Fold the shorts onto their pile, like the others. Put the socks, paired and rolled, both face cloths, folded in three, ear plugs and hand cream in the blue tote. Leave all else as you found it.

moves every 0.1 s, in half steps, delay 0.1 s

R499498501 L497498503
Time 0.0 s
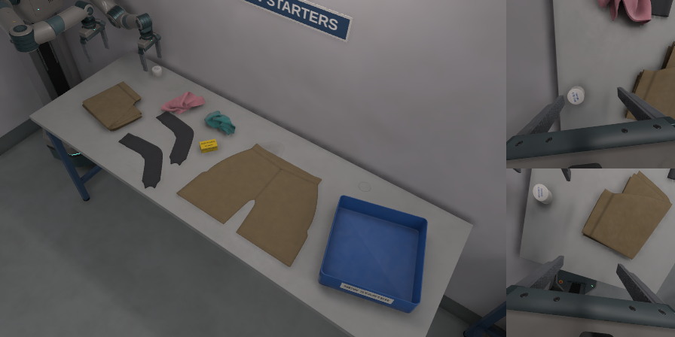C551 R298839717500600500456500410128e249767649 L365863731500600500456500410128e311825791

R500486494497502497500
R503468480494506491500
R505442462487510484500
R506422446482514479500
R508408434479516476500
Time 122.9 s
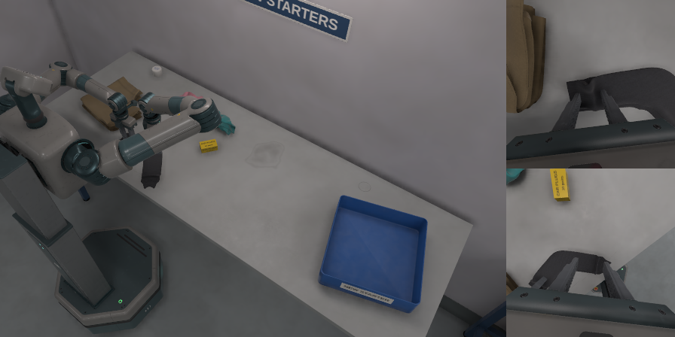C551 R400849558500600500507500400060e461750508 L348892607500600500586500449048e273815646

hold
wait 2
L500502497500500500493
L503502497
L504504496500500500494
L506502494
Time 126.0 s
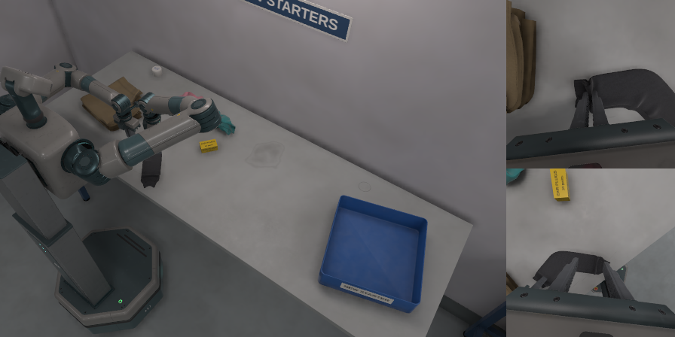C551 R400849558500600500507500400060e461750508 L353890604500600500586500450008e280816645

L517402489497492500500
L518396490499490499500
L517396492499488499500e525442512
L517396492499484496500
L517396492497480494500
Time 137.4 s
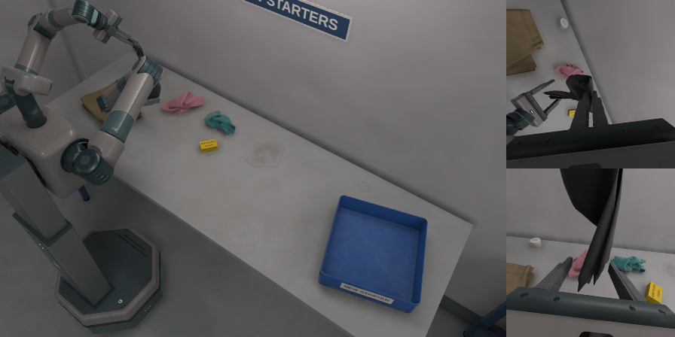C551 R382840635559544568576499435087e401752569 L375767639552577537562436545008e274755648

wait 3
R501498496
hold
hold
R500498497501500501460
R500496497501500501460
R500498497500500500460
R500498497500500500460
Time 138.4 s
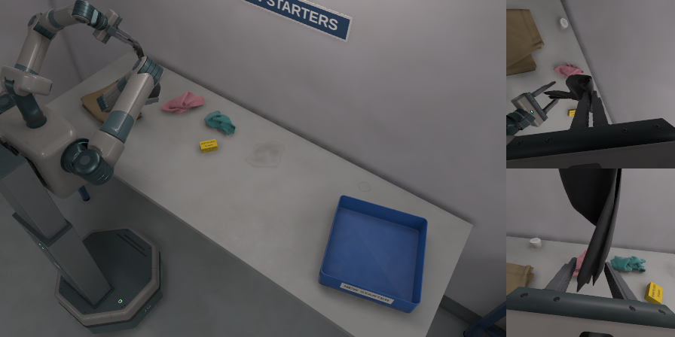C551 R382840635558544568576500435051e401752569 L375767639552577537562436545008e274755648

R500498497500500500460
R500498497500500500486
hold
hold
hold
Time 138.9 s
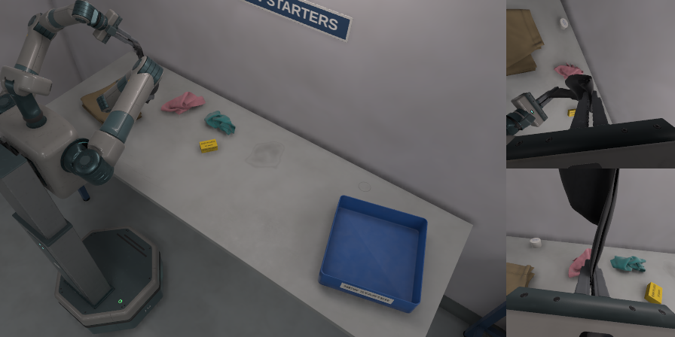C551 R382840635558544568576500435004e401752569 L375767639552577537562436545008e274755648

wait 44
R503494500500492500500
R506490503501482501500
R511484509501470501500 L501494496
R513480510501462501500
R514476511501458499500 L500492494
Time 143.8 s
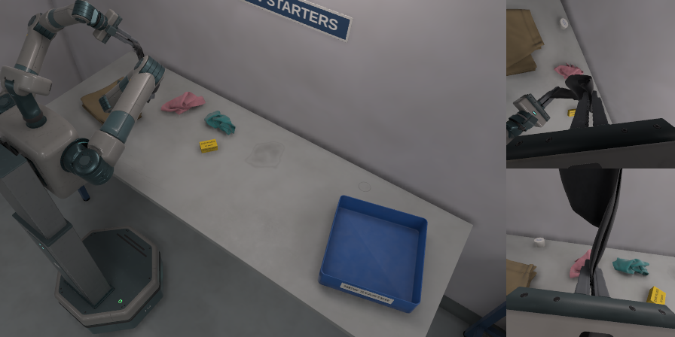C551 R383839636553544573581500441004e405750567 L375767639552577537562436545008e274755648

R513472513501456499500 L500494494
R510470513501456499500 L499492496
R506470511501456501500e595494437 L500494494
R490478507500460503500e635566429 L500494494
R497478506500468503500e670648414
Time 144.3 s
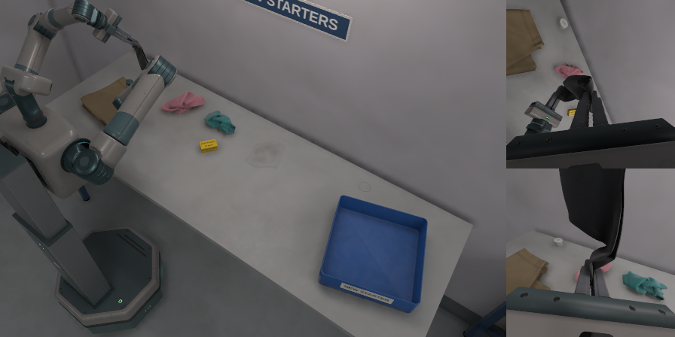C551 R385834640530543585594500467004e418743557 L375766639552577537562436545008e274754648

R499480504501474501500e666710409 L503496494
R513476504503478500500e642740402
R523476503504476499500e610714398 L501496496
R524470504506470497500e580642404 L499494496
R523462506507462499500 L497492494
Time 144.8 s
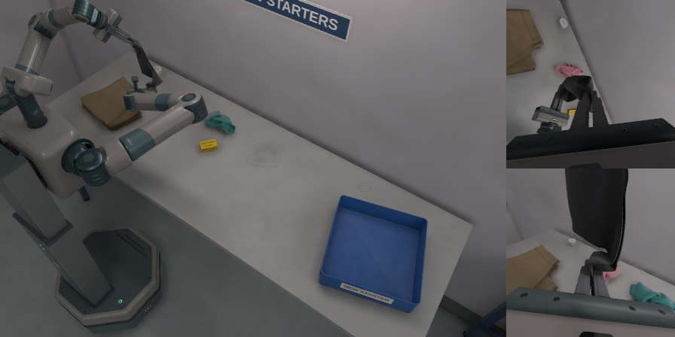C551 R385830641512545589599501486004e447778540 L376766639552577537562436545008e274754648

R513460507506458500500 L499492493
R508456506503456500500 L500494492
R508448506500454500500 L500494489
R508440506500454500500 L500492486
R510432504499454501500 L497492480
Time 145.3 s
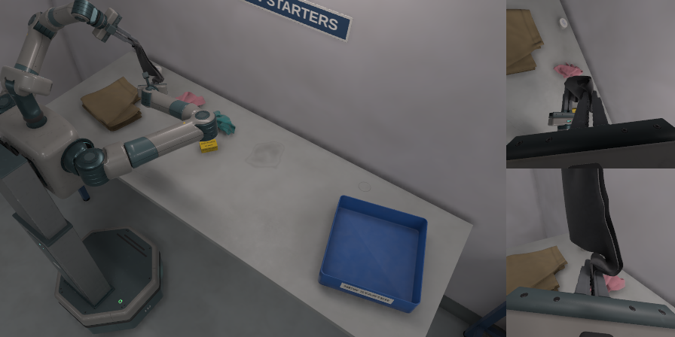C551 R388823643487542590599499514004e458780525 L376764638552577537562436545008e275753647

R506434503499454501500 L496492476
R503440500501456501500 L493494473
R501452499501462501500 L486502469499500501500
R500468497501472501500 L475516460496504507500
R500482497500482500500 L462534450493506510500
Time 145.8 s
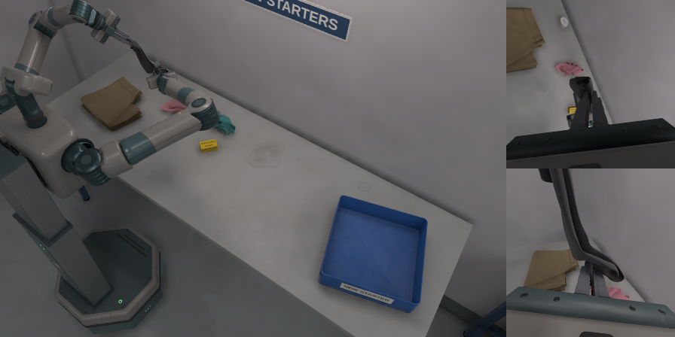C551 R390811644460542582590500544004e458757519 L375764633552577537562436545008e276752647

L454552444493508513500
L450566443493506513500e479522507
L450576446493506513500e477528508
L454584450491506511500e479538510
L459588459490508513500e482542510
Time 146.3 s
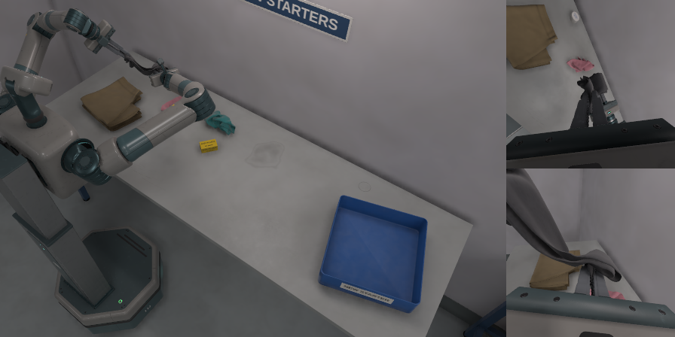C551 R390809644454542578586500551004e455748520 L366774623548582532569443545008e273754648

L469594469491508511500
L482598481
L493600490497502506500
L497602494
L500600497
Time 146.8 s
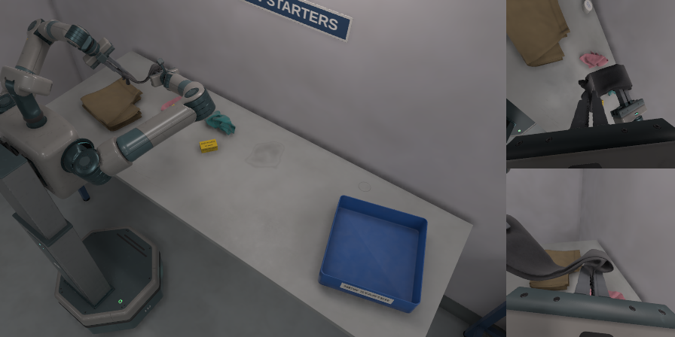C551 R390809644454542578586500551004e455748520 L361793618544586526574449544008e270764650

L499602499
L501600499
L501602501
L503600503
L504602504
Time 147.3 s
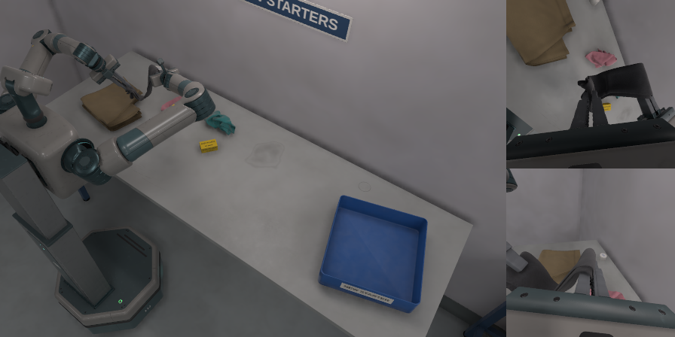C551 R390809644454542578586500551004e455748520 L361814618543587526574450545008e269778651

L504592504
L504574504e489550497
L503550503
hold
hold
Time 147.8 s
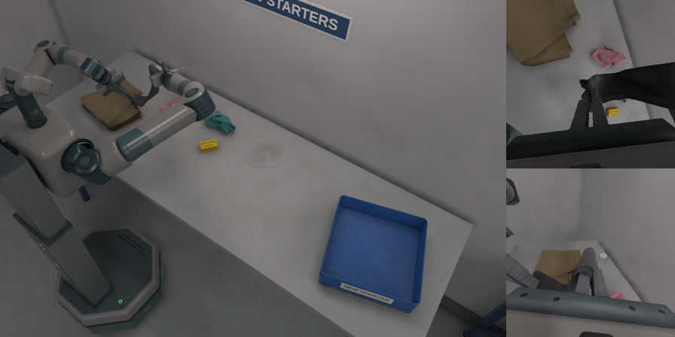C551 R390809644454542578586500551004e455748520 L362832620543587526574450545008e266790651

hold
hold
hold
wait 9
R496496499506498503500 L503508497499500501500
R497492500513498507500 L507516496497500506500
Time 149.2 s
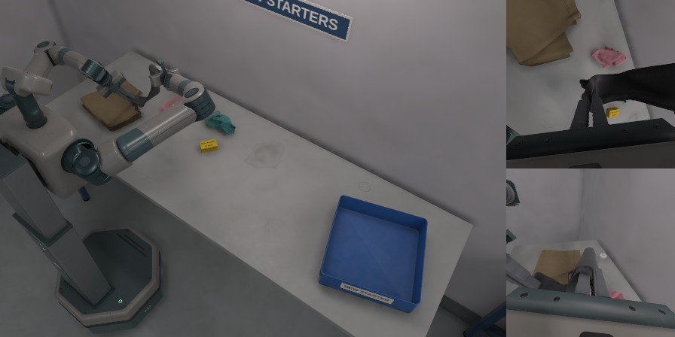C551 R390809644454542578586500551004e455748520 L362833620543587526574450545008e266791651

R497490500520500511500 L511530494494500508500
R499486501524500516500 L516536493494500511500
R500484500528500517500 L518542493493500513500
R500482500530500519500 L518544493493500513500
R499482499531500517500 L517544494493500513500
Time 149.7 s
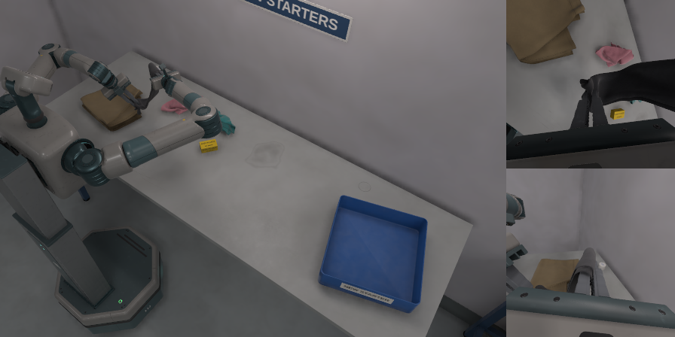C551 R389807644451527583586500551004e461767516 L365840619537590522577457546008e270794650

R499482499531500517500 L516544493493500513500
R499482499531500517500 L516544493493502513500
R499482499531500517500 L516544493493502513500
R500482497531500520500 L517544494493500513500
R500484497530500519500 L517542494491500511500e533514493
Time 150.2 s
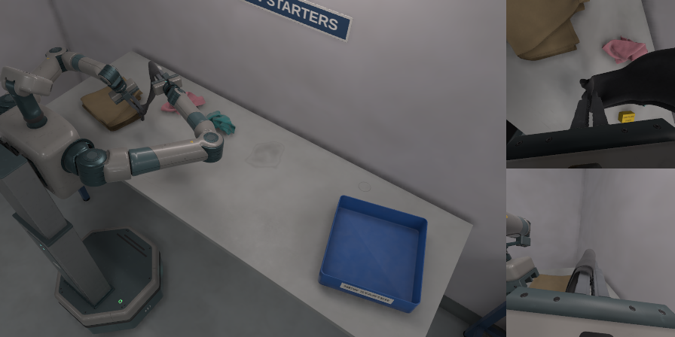C551 R389804645449504586586500551004e463797511 L369849618529594517581467548008e277798650

R500486497527500516500 L514536494493500510500
R500488497520500511500 L510526496496500507500
R499492499513500507500 L504514496
L500506497
hold
